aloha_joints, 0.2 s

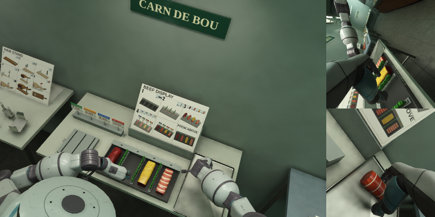R joints 101 47 -113 95 34 -57 60, 789 -309 30, 5 -38 -92, 99 14 0, 76, tips 22 8 153, 30 104 154, 6 105 154. L joints 33 50 -32 138 51 -63 -40, 512 111 136, 54 2 -84, -5 100 -1, 33, tips 21 -21 153, 21 -95 155, 9 -54 93. Torso joints 522. Base. Camera -109 -258 1492, 63 20 -75, 41 -90 11
[0.584, 0.870, -0.558, 2.406, 0.882, -1.108, -0.690, 0.28, 0.021, -0.021, 0.153, 0.021, -0.095, 0.155, 0.009, -0.054, 0.093, 1.759, 0.826, -1.966, 1.657, 0.601, -0.989, 1.040, 0.64, 0.022, 0.008, 0.153, 0.030, 0.104, 0.154, 0.006, 0.105, 0.154, 0.522, 0.000, 0.000, 0.000]

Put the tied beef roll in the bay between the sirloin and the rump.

[0.584, 0.870, -0.558, 2.406, 0.882, -1.108, -0.690, 0.24, 0.021, -0.023, 0.153, 0.021, -0.093, 0.155, 0.008, -0.054, 0.093, 1.759, 0.826, -1.966, 1.657, 0.601, -0.989, 1.040, 0.61, 0.022, 0.011, 0.153, 0.030, 0.101, 0.154, 0.006, 0.102, 0.154, 0.522, 0.000, 0.000, 0.000]
